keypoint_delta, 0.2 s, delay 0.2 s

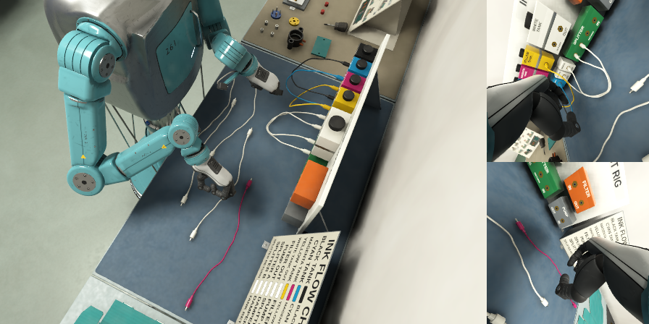R -28 963 357, -15 93 -35, 92 0 -38, 11, tips 17 28 106, 18 66 108, 6 43 74. L 128 960 718, 14 93 35, -93 0 36, 11, tips 18 -29 106, 17 -65 108, 6 -43 74. Base. Camera 1088, 5 90 43, 100 -6 0

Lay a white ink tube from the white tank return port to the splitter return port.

R500500500496499503504500499t500500500i500500500m500501501 L500500500504500499496500502t500501500i500500499m500499500 B497428479
